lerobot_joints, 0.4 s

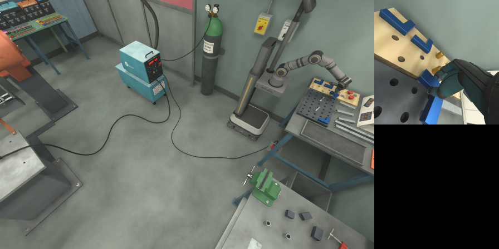R joints -1 34 0 84 43 53 -96, 558 116 250, 7 -2 -100, 31 95 1, 18, tips 13 21 105, 16 52 105, 4 53 106. Torso joints 492. Base. Camera 150 -1578 1325, -36 43 -83, 78 62 -2
{"j1.pos": -1.4, "j2.pos": 33.6, "j3.pos": 0.5, "j4.pos": 84.0, "j5.pos": 43.2, "j6.pos": 53.1, "j7.pos": -95.7, "grip.pos": 23, "thumb_x.pos": 12.7, "thumb_y.pos": 21.2, "thumb_z.pos": 104.6, "index_x.pos": 16.2, "index_y.pos": 52.1, "index_z.pos": 105.3, "middle_x.pos": 4.3, "middle_y.pos": 52.5, "middle_z.pos": 105.7, "t1.pos": 491.7, "forward.pos": 0.0, "left.pos": 0.0, "turn_left.pos": 0.0}

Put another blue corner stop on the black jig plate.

{"j1.pos": 2.7, "j2.pos": 42.7, "j3.pos": 2.6, "j4.pos": 70.9, "j5.pos": 39.0, "j6.pos": 67.2, "j7.pos": -107.9, "grip.pos": 4, "thumb_x.pos": 16.1, "thumb_y.pos": 51.9, "thumb_z.pos": 91.2, "index_x.pos": 16.7, "index_y.pos": 29.9, "index_z.pos": 95.6, "middle_x.pos": 4.4, "middle_y.pos": 40.4, "middle_z.pos": 100.5, "t1.pos": 491.8, "forward.pos": 0.0, "left.pos": 0.2, "turn_left.pos": 0.0}
